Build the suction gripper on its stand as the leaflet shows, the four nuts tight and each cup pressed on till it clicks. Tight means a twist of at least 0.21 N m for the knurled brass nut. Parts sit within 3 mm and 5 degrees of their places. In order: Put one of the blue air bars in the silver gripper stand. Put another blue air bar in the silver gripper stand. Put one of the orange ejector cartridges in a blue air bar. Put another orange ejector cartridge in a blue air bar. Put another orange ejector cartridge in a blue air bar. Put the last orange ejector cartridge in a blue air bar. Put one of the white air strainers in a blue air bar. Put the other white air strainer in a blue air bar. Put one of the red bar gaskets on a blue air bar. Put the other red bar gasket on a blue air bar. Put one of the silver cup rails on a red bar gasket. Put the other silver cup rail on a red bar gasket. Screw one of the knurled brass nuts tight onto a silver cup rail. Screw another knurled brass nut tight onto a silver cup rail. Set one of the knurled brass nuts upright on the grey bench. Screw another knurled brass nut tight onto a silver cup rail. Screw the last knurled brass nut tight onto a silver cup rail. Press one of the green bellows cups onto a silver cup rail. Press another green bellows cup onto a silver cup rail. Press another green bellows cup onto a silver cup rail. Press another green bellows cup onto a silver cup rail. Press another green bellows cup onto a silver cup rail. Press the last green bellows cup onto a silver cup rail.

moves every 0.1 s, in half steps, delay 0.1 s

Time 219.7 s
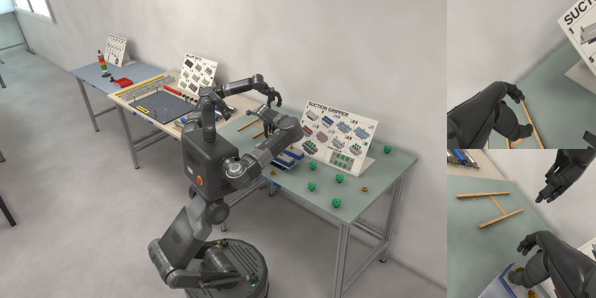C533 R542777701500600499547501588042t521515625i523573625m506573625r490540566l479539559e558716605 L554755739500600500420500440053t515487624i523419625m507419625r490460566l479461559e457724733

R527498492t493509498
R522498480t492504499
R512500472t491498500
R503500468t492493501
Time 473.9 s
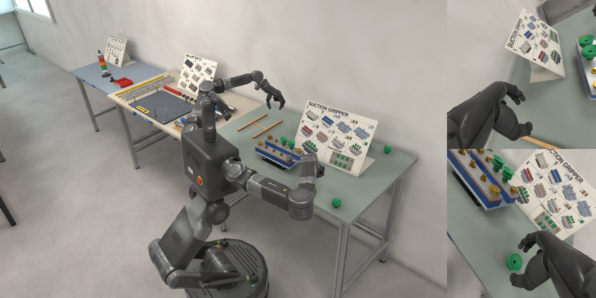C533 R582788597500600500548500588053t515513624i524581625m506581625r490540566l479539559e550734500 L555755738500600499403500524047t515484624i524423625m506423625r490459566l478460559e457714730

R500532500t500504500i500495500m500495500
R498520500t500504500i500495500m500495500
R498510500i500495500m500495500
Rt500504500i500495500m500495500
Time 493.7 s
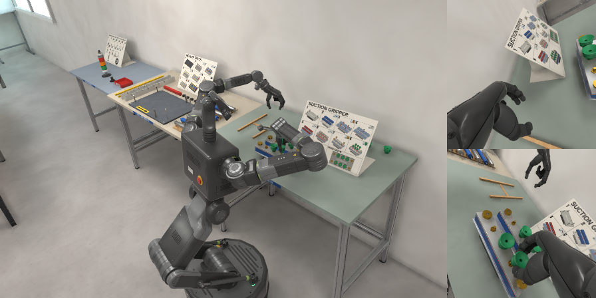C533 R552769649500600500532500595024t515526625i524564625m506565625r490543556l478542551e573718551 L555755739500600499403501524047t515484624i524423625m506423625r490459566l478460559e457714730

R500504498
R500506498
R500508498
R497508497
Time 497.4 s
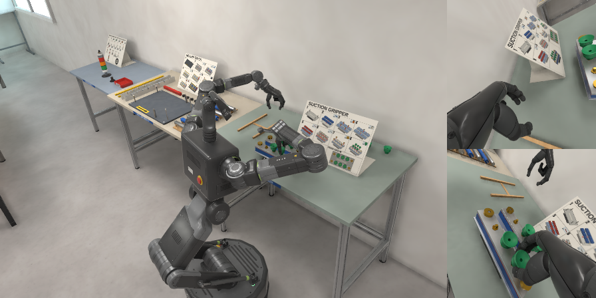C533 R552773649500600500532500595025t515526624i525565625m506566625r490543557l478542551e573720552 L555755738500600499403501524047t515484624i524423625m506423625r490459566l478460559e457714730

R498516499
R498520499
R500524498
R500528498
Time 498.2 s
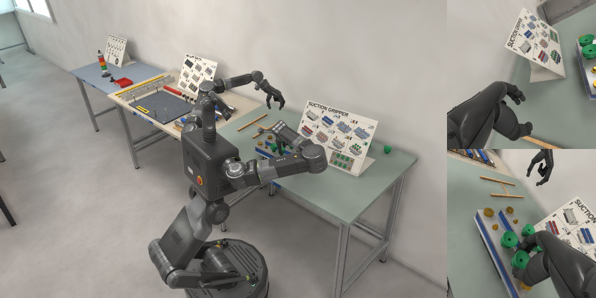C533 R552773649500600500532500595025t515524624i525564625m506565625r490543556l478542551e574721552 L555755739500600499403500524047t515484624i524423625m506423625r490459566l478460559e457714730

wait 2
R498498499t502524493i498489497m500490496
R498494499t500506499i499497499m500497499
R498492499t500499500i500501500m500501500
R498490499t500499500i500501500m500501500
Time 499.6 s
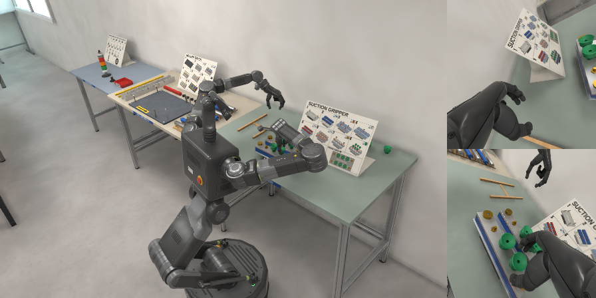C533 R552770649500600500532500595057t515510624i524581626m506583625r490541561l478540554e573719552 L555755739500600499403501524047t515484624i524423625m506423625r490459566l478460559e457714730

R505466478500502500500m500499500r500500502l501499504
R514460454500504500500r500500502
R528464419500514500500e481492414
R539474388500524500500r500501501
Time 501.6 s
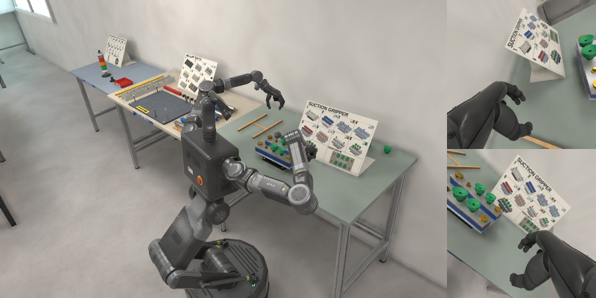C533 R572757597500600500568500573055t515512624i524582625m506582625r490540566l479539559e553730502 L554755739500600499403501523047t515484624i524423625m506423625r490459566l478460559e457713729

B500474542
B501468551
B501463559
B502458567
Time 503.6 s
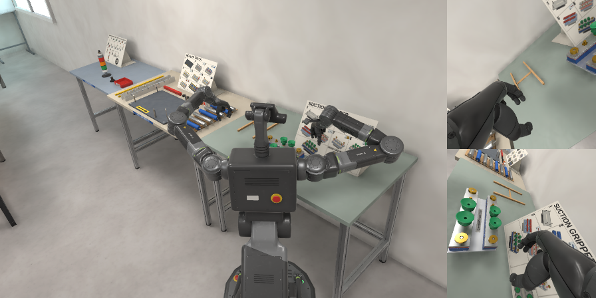C533 R597757644500600500487500599055t515512624i524582625m506582625r490540566l479539559e657730570 L477755721501600500420500440047t515484624i524423625m506423625r490459566l478460559e421714640

hold
hold
hold
hold
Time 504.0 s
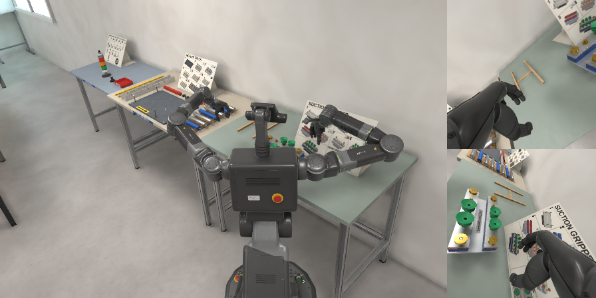C533 R597757645500600500486500599055t515512624i524582625m506582625r490540566l479539559e658730571 L475755721501600500421501439047t515484624i524423625m506423625r490459566l478460559e421714639

R501468498
R500432498500502500500
R498396499500506500500
R498378499500508500500
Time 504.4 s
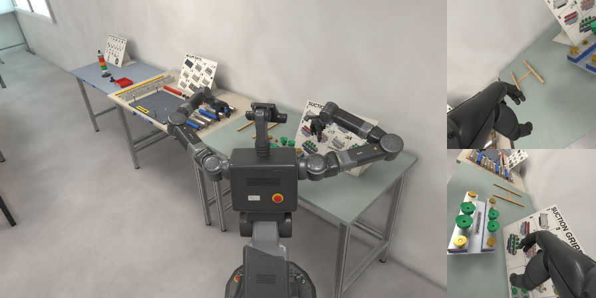C533 R597751645500600500487500599055t515512624i524582625m506582625r490540566l479539559e658728572 L476755721501600500420500439047t515484624i524423625m506423625r490459566l478460559e421713639

R498366499500510500500e478436538
R502362500500510498500e474430537
R522368505500512498500e474438529
R549384515500512500500e478454520
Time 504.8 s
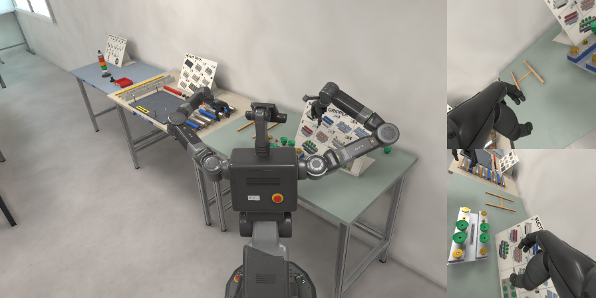C533 R597725645500600500494500600055t515512624i524582625m506582625r490540566l479539559e654716580 L476755721501600500421500439047t515484624i524423625m506423625r490459566l478460559e421713639

R585436527500514500500e495488503
R615486534500516500500e511520487
R631524539500516500500e519536477
R633536538501516498500
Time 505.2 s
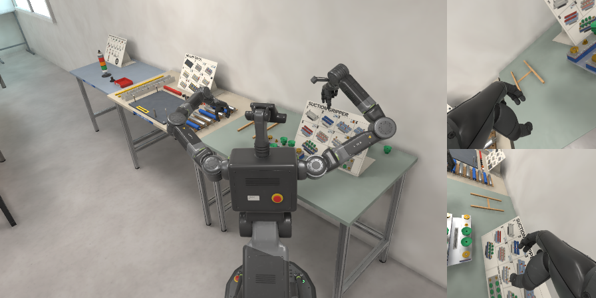C533 R612710650499600499503501600055t515512624i524582625m506582625r490540566l479539559e652712581 L475755721501600500421501439047t515484624i524423625m506423625r490459566l478460559e421713639

R629538539501516498500
R627538540501516498500
R627538540501516498500
R626540538501516498500
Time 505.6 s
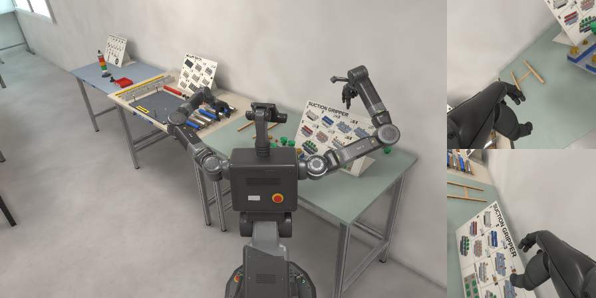C533 R640717659499600499514501599055t515512624i524582625m506582625r490540566l479539559e655719578 L476755721501600500421500439047t515484624i524423625m506423625r490459566l478460559e421713639

R627546531501516498500e503514497
R627552523501516498500e503512497
R626558509501518498500
R621566498501518498500
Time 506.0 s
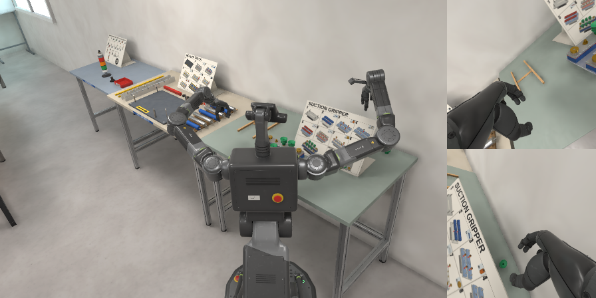C533 R666727666499600499525501597055t515512624i524582625m506582625r490540566l479539559e656722578 L476755721501600500421500439047t515484624i524423625m506423625r490459566l478460559e421713639

R614574487501516498500
R606584481501514498500
R590600481501514498500
R570614483501514498500
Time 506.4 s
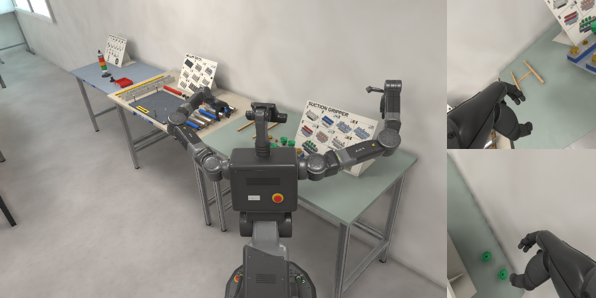C533 R690742664499600499536501593055t515512624i524582625m506582625r490540566l479539559e657727576 L476755721501600500421500439047t515484624i524423625m506423625r490459566l478460559e421713639

R543624490501512498500
R519626493502510500500
R503616497502510500500
R499600496500508500500
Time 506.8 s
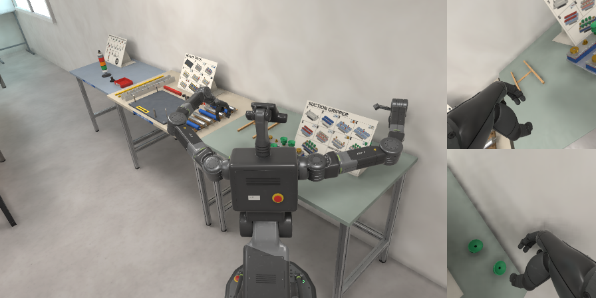C533 R701768662500600500544500590055t515512624i524582625m506582625r490540566l479539559e658735571 L476755721501600500421500439047t515484624i524423625m506423625r490459566l478460559e421713639

R498574499
R498552499502502500500
R498526499
R497510497
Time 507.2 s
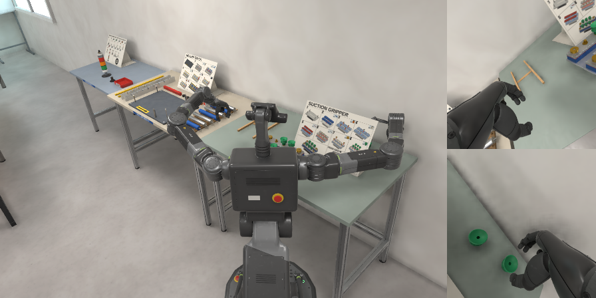C533 R701785662500600500547500588055t515512624i524582625m506582625r490540566l479539559e659738569 L476755721501600500421500439047t515484624i524423625m506423625r490459566l478460559e421713639

R498498499
hold
hold
hold
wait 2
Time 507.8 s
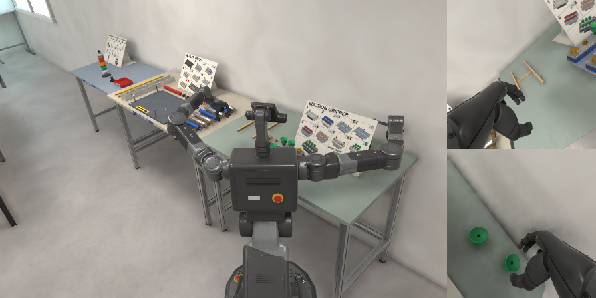C533 R701787662500600500548500588055t515512624i524582625m506582625r490540566l479539559e659739568 L476755721501600500421500439047t515484624i524423625m506423625r490459566l478460559e421713639

R496496499
R494494499
hold
R498496499
hold
R498500499t500502500i500498500m500498500
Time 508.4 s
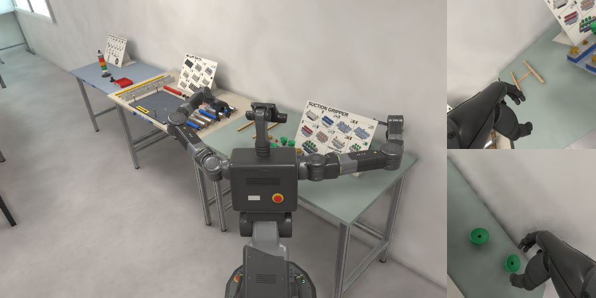C533 R701786662500600500548500588055t515512624i524582625m506582625r490540566l479539559e659739568 L476755721501600500421500439047t515484624i524423625m506423625r490459566l478460559e421713639

R495512497t500505500i500495500m500495500
R495528495
R494536493498502500500t500505500i500495500m500495500
R497532497t500504500i500495500m500495500
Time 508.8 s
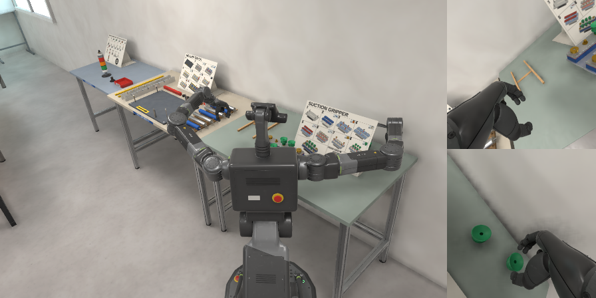C533 R700791662500600500548500588046t515516624i524577626m506577625r490540566l479539559e659739568 L476755721501600500421500439047t515484624i524423625m506423625r490459566l478460559e421713639

R498522499t500504500i500495500m500495500
R498510499t500504500i500495500m500495500
Rt500504500i500495500m500495500
R498498499t500504500i500494500m500495500
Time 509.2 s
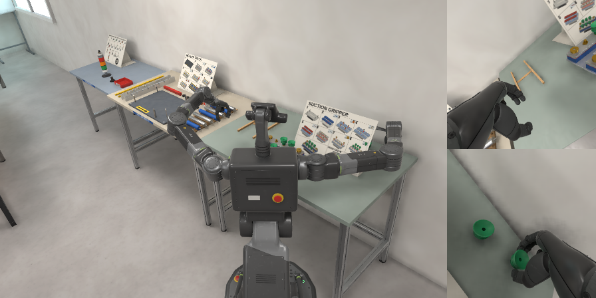C533 R700795662500600499548501588036t515520624i524571626m506571625r490540566l479539559e659740568 L476755721501600500421500439047t515484624i524423625m506423625r490459566l478460559e421713639

Rt500504500i500494500m500495500
Rt500504500i500494500m500495500
Rt500501500i499498500m500499500
Rt500505499i499497499m500499499r500500499l500501499
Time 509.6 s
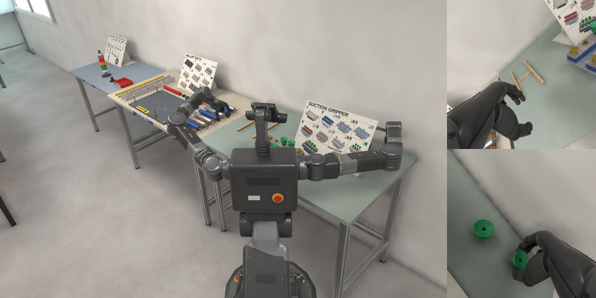C533 R700795662500600500548501588029t515522625i524567626m506567626r490540566l479539559e659740568 L476755721501600500421500439047t515484624i524423625m506423625r490459566l478460559e421713639

Rt501510498i499496499m500498499r500500497l501500497
Rm500497499
Ri499494499m500496499r500500497l501501497
Ri499494498r500500497l501500497
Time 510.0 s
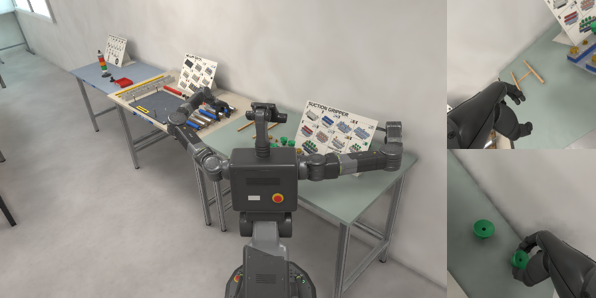C533 R700795662500600499548501588028t515524624i524567626m506567625r490540563l479539557e659740568 L476755721501600500421500439047t515484624i524423625m506423625r490459566l478460559e421713639

R500494498m500495499
R498470499m500496499r500500497l500500498
R494438499
R486408503t501509498r500501497l500501498
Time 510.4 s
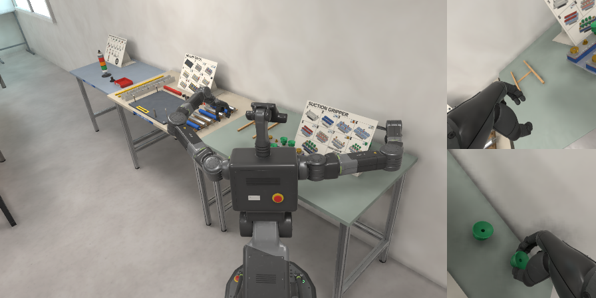C533 R700792662500600500548501588026t515524624i524566625m506566625r490540560l479539554e659740568 L476755721501600500421500439047t515484624i524423625m506423625r490459566l478460559e421713639

R481390507
R476384510
R476384510t500508499r499501499l500501499
R476384510
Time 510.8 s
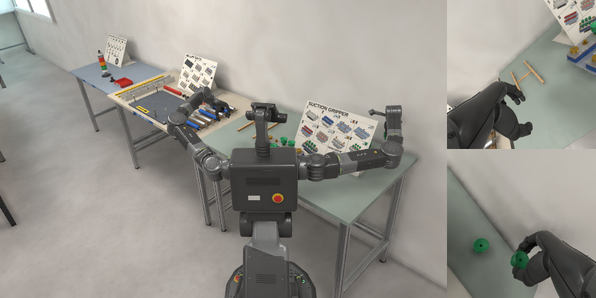C533 R696770663500600500548500587025t515525624i523566625m506566625r490541558l479540552e659737569 L476755721501600500421500439047t515484624i524423625m506423625r490459566l478460559e421713639

R476382510e493466532 Le500502500
R474384510r500501499l500501499e491462539
R474384510e485458543
R464388511500498500500e485454541
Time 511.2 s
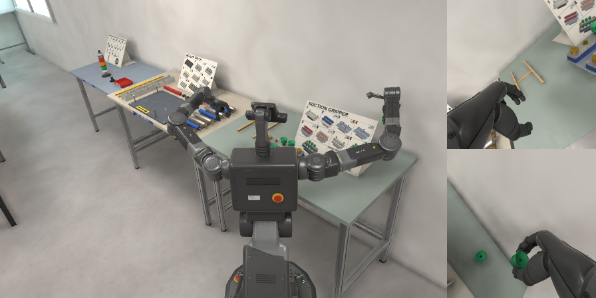C533 R692747666499600500548500588025t515525624i523565625m506566625r490542557l478541551e658731575 L476755721501600500421500439047t515484624i524423625m506423625r490459566l478460559e421714639

R456394513500498498500e482456537
R436406515500496498500
R415426516500496500500
R399450518500494500500
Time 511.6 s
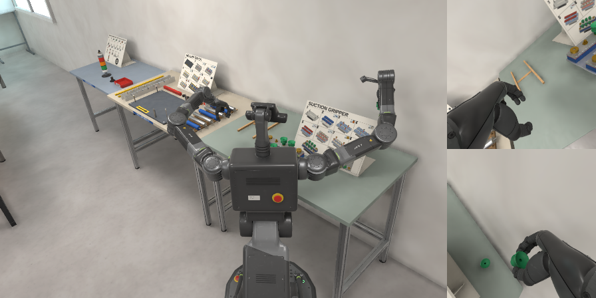C533 R681727669500600500547500589025t515526624i523565625m506566625r490542556l478542551e654722583 L476755721501600500421500439047t515484624i524423625m506423625r490459566l478460559e421714639

R389470518500494500500
R387490517500494500500
R385500517500492500500e494492516
R383504518498492500500e491490514
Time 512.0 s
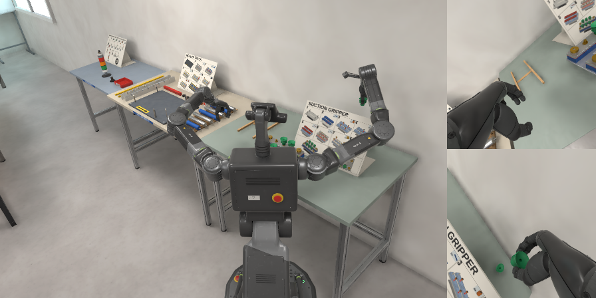C533 R659722673501600500543500590025t515526624i523565625m506566625r490542556l478542551e653720587 L476755721501600500421500439047t515484624i524423625m506423625r490459566l478460559e421714639

R383504518500492502500
R385504517500492502500
R385504517500490500500
R387504517500490500500
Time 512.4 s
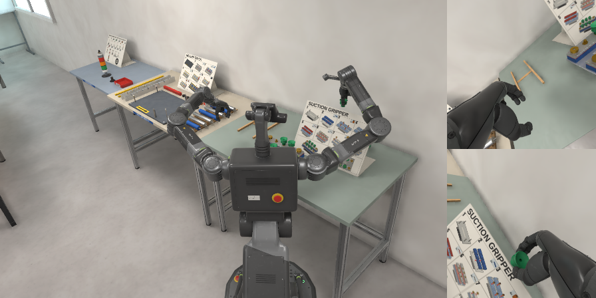C533 R635723677500600500538500593025t515526624i523565625m506566625r490542556l478542551e651718591 L476755721501600500421500439047t515484624i524423625m506423625r490459566l478460559e421714639

R390502514500492500500e476484539
R426500509e481482525
R469498501e492492510
R497498497500498502500
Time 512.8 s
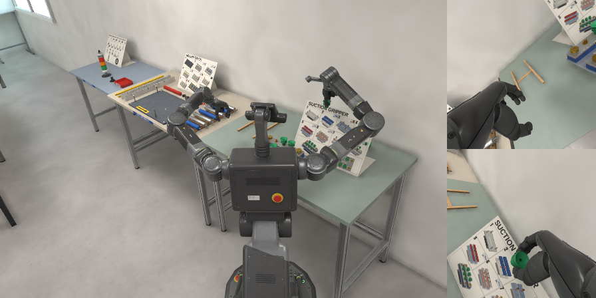C533 R617724680501600500533500594025t515526624i523565625m507566625r490542556l478542551e646715598 L475755721501600500421500439047t515484624i524423625m506423625r490459566l478460559e421714639

hold
hold
hold
hold
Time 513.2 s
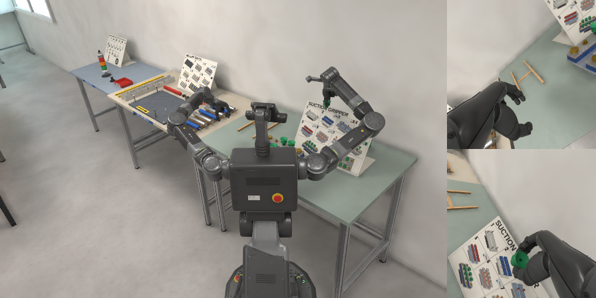C533 R617724679500600500533500595025t515526624i523565625m507566625r490542556l478542551e646715598 L476755721501600500421500439047t515484624i524423625m506423625r490459566l478460559e421714639

R454500507500498500500
R409502516500494500500
R381502520500492500500i500496499m499496498r500501499
R383504520500492500500e453476552
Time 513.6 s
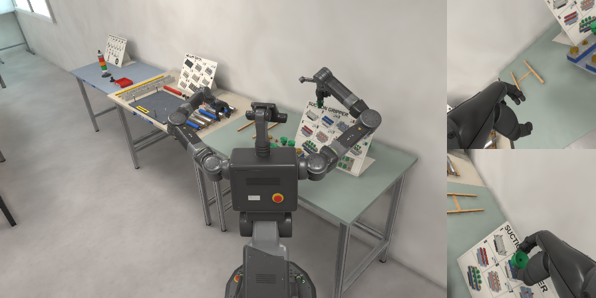C533 R605725682500600500530500595025t515526624i523565625m506566625r490542556l478542551e643714603 L476755721501600500421500439047t515484624i524423625m506423625r490459566l478460559e421714639

R384512515500492500500e450478551
R387520510500492500500e450486551
R393534507500492500500e454500550
R401550505500492502500e459508545
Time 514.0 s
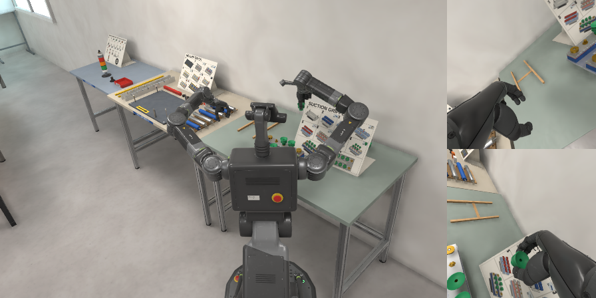C533 R582728685501600500525500597024t515526624i524565625m506565625r490543556l478542551e634710613 L475755721501600500421501439047t515484624i524423625m506423625r490459566l478460559e421714639

R410568501500492502500e468518538
R421576496500492500500e471524536
R430586492500492500500e475528533
R438590490500494502500e478532530
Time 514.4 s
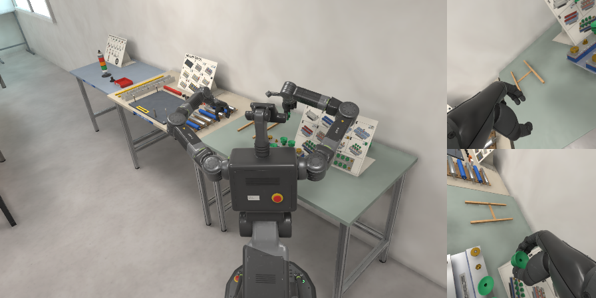C533 R563743686501600499519500598024t515526624i524565625m506565625r490543556l478542551e626713622 L475755721501600500421500439047t515484624i524423625m506423625r490459566l478460559e421714639

R444590489500494502500
R452584489
R463568490500496500500
R476550493
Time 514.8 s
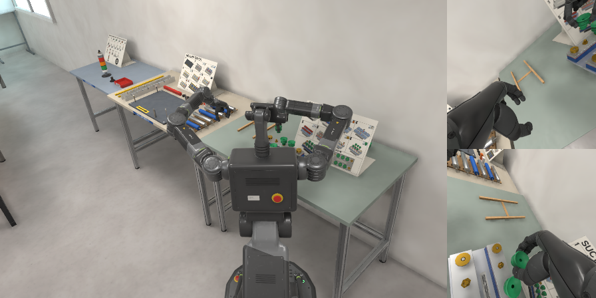C533 R552761684500600499516501599024t515526624i524565625m506565624r490543556l478542551e622719628 L475755721501600500421501439047t515484624i524423625m506423625r490459566l478460559e421714639

R489532496
R499520496
R503508497
R503504497
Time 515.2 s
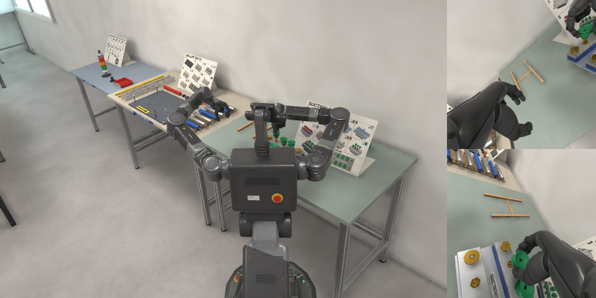C533 R549768684500600499515500599026t515525624i524566625m506566625r490543556l478542551e620723630 L475755721501600500421501439047t515484624i524423625m506423625r490459566l478460559e421714639

R501502498
hold
hold
hold
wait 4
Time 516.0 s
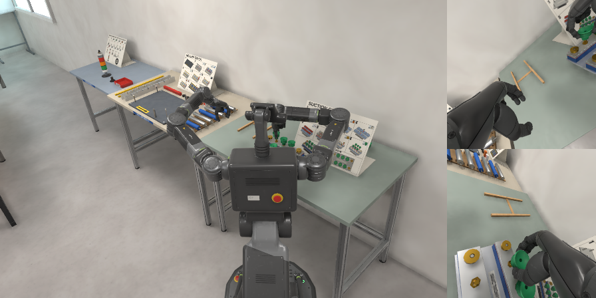C533 R549769684500600499515501599027t514524625i524566625m505566625r490543556l478542551e620724630 L475755721501600500421501439047t515484624i524423625m506423625r490459566l478460559e421714639

hold
R504500499
R506500499
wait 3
R499498496502500500500m501496499
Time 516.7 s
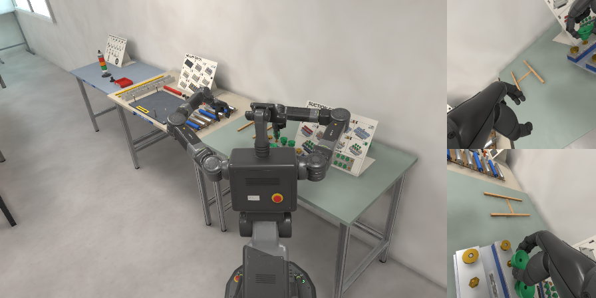C533 R550769684500600499515500599027t514524625i524566625m505566625r490543556l478542551e621724630 L475755721501600500421501439047t515484624i524423625m506423625r490459566l478460559e421714639

R499500494
hold
R501502498
R501504498
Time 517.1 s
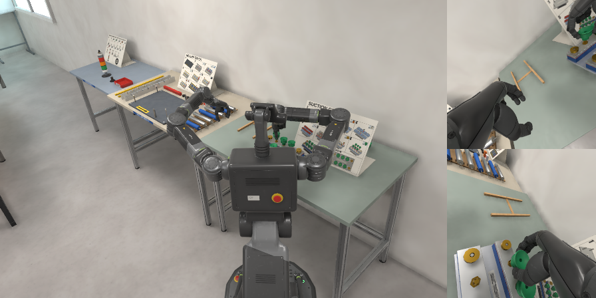C533 R550769683500600500515500599028t514524625i524566625m506567625r490543556l478542551e621724630 L475755721501600500421501439047t515484624i524423625m506423625r490459566l478460559e421714639

R501506498
R501506498
R501506498
R501504498
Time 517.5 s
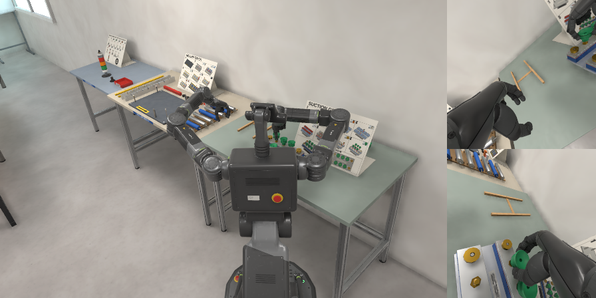C533 R550771683500600500515500599028t514524625i524566625m506567625r490543556l478542551e621725630 L475755721501600500421501439047t515484624i524423625m506423625r490459566l478460559e421714639

hold
hold
Rt502513497i499494499m500494498r500500501
R501500498t503523493i498489497m499489496l501499501
R501504498t504534487i497483495m499483493
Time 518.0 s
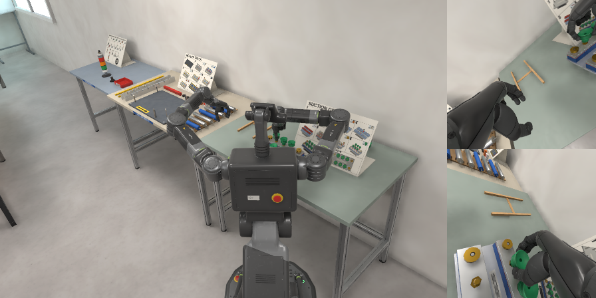C533 R550771683500600500515500599028t515524625i525567625m506567625r490543556l478542551e621725630 L475755721501600500421501439047t515484624i524423625m506423625r490459566l478460559e421714639

R501506498i497482494e503496497
R501508498i497481494m500482493l500501500e500502500
R501508498r500500499e502502500
R501512498l500501499
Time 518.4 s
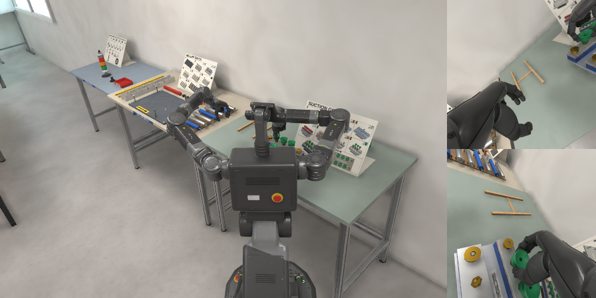C533 R550772683500600500515499599025t515526624i525567626m506567625r490543557l479541552e621725630 L475755721501600500421501439047t515484624i524423625m506423625r490459566l478460559e421713639

R501514498
R501520498
R501524498
R501528498498500500500
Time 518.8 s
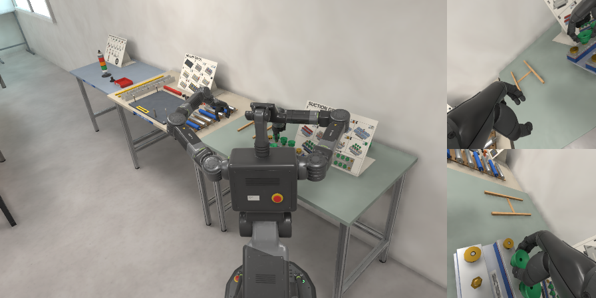C533 R550773684500600501515499599025t515526624i525566625m506566625r490543556l478542551e621726630 L475755721501600500421501439047t515484624i524423625m506423625r490459566l478460559e421714639

R501530498
R502498500498500500500
R501498498
hold
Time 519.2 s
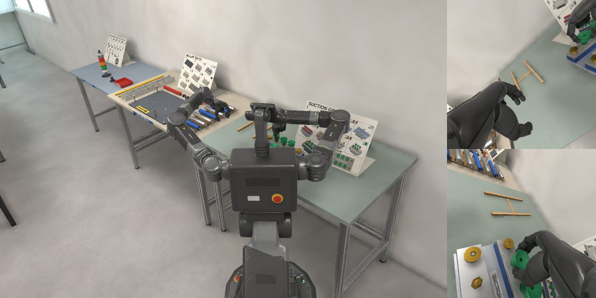C533 R550773683500600502515499599025t515525624i525565625m506566625r490543556l478542551e621726630 L475755721501600500421501439047t515484624i524423625m506423625r490459566l478460559e421714639

Rm500485493
hold
hold
R501498496t502521494i498490497m499490496
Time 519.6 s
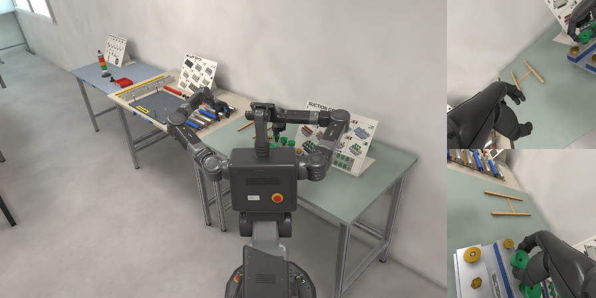C533 R550773684500600501515499599025t515525624i525565625m506565625r490543556l478542551e621726630 L475755721501600500421501439047t515484624i524423625m506423625r490459566l478460559e421714639

R501494496t500504500i499498500m500498500
R501492496t500499500i500501500m500501500
R501490498t500498500i500501500m500501500
Rt500499499i500501499m500501499
R501490498t500498499i500502499m500502499
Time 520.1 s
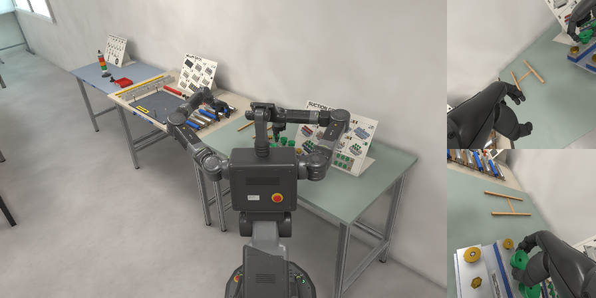C533 R550772684500600501515499599031t515522624i525568626m506568625r490543556l478542551e621726630 L475755721501600500421501439047t515484624i524423625m506423625r490459566l478460559e421714639

R501492498t500495500i499508500m500507500r500499502l500499502
R501490498t500489500i500514500m500514500r500499504l500499503
R501488498t500489501i498515500m500515500r500497505l501498506
R501486498t500494500i499507500m500508500r500499506l500499504
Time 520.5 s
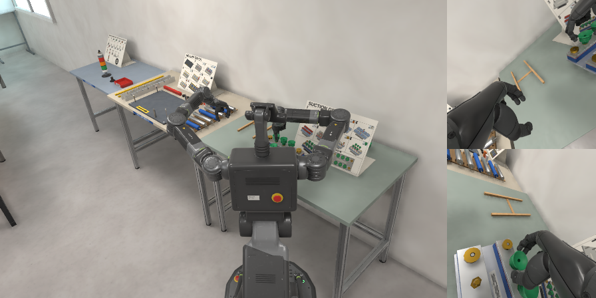C533 R550771683500600501515499599048t515515624i525578626m506578625r490541559l478541553e621725630 L475755721501600500421501439047t515484624i524423625m506423625r490459566l478460559e421714639

R501482498t500499500i499501500m500501500
R501476498r500501503l500500502
R500468498t500501500r500500502 L501498498
R500464498r500500502
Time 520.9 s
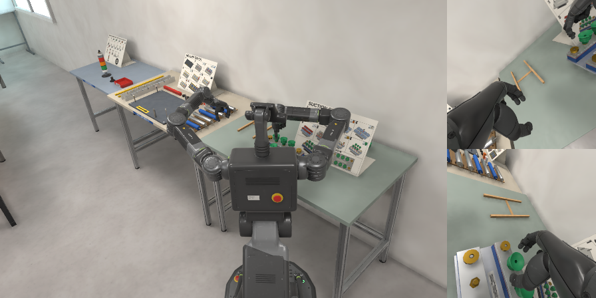C533 R550767683500600501515499599055t515511624i524582626m506582625r490541564l478540557e621724629 L475755721501600500421501439047t515484624i524423625m506423625r490459566l478460559e421714639

R501458498l500500501
R501456498r500500501l500500501
R501468498e495480497
hold
